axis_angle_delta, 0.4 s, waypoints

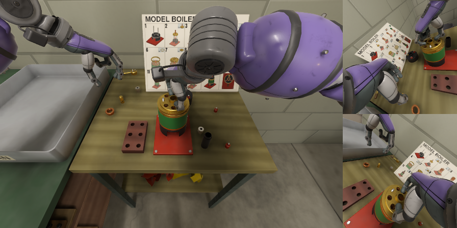R 489 -9 132, -2 2 -100, 95 30 -1, 20, tips 17 23 107, 17 71 108, 6 44 68, -10 41 60. L 559 196 162, -1 0 -100, -65 76 1, 46, tips 15 -16 125, 24 -80 126, 6 -75 125, -10 -40 66. Base. Head 0 48. Camera 186 0 412, 67 0 -74, 0 -100 0

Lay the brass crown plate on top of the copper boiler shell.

right position: -0.1 -0.1 1.7; gripper: 2.0; thumb: 0.0 0.0 0.0; index: 0.0 0.0 -0.1; middle: 0.0 0.0 0.6; ring: 0.0 -0.1 0.6
left position: 6.0 -1.9 -4.9; rotation: 0.00 -0.03 1.00 17.2; gripper: 3.3; thumb: 0.0 -0.6 0.0; index: 0.0 0.9 0.0; middle: 0.0 0.5 0.0; ring: 0.0 0.0 0.0
